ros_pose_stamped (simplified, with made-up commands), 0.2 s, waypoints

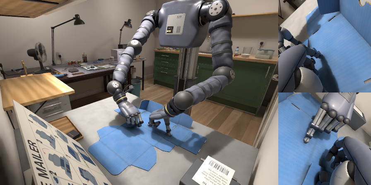R 545 97 12, 0 14 -99, -4 99 14, 12, tips 17 28 106, 17 67 108, 6 43 74, -10 40 66, -22 39 60. L 476 195 12, 2 -1 -100, -11 99 -1, 72, tips 15 13 123, 16 -105 124, 6 -43 74, -10 -40 66, -21 -39 60. Base. Camera 931 528 440, -64 -66 -39, -72 69 0
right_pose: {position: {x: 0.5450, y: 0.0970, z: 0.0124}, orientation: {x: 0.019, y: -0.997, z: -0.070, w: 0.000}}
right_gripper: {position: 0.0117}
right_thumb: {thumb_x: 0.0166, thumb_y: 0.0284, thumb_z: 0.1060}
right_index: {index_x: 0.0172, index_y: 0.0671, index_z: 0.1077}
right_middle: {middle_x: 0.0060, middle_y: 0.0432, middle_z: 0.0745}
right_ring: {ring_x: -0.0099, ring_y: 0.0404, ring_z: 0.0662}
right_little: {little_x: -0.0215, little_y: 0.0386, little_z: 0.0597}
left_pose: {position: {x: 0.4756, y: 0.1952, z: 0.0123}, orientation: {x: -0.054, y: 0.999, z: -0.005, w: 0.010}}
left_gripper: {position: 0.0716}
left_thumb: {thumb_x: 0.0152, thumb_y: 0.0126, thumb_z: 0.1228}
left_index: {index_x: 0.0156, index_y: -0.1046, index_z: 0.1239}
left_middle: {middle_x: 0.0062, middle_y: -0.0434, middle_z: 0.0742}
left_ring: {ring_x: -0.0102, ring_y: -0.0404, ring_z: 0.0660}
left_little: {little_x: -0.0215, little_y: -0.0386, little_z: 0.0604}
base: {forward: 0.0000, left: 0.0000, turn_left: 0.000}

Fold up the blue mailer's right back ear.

right_pose: {position: {x: 0.5464, y: 0.0936, z: 0.0125}, orientation: {x: 0.020, y: -0.997, z: -0.069, w: -0.001}}
right_gripper: {position: 0.0120}
right_thumb: {thumb_x: 0.0167, thumb_y: 0.0281, thumb_z: 0.1064}
right_index: {index_x: 0.0169, index_y: 0.0671, index_z: 0.1077}
right_middle: {middle_x: 0.0059, middle_y: 0.0437, middle_z: 0.0744}
right_ring: {ring_x: -0.0100, ring_y: 0.0407, ring_z: 0.0663}
right_little: {little_x: -0.0213, little_y: 0.0385, little_z: 0.0597}
left_pose: {position: {x: 0.4690, y: 0.1966, z: -0.0108}, orientation: {x: -0.049, y: 0.999, z: 0.000, w: -0.002}}
left_gripper: {position: 0.0561}
left_thumb: {thumb_x: 0.0172, thumb_y: -0.0048, thumb_z: 0.1269}
left_index: {index_x: 0.0187, index_y: -0.0918, index_z: 0.1274}
left_middle: {middle_x: 0.0062, middle_y: -0.0434, middle_z: 0.0741}
left_ring: {ring_x: -0.0095, ring_y: -0.0406, ring_z: 0.0663}
left_little: {little_x: -0.0212, little_y: -0.0386, little_z: 0.0602}
